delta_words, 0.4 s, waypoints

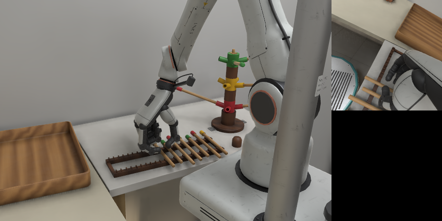R 4 578 1004, 31 95 -7, -88 26 -40, 5, tips 24 48 155, 26 86 157, 9 61 105, -14 57 94, -30 55 85. Base. Camera 617, 1 40 92, 100 -2 0

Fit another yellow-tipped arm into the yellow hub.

R right 2 down 25 away 1 tipleft 1 close 1i500500500m500500499r500500499l500500500 B500500500
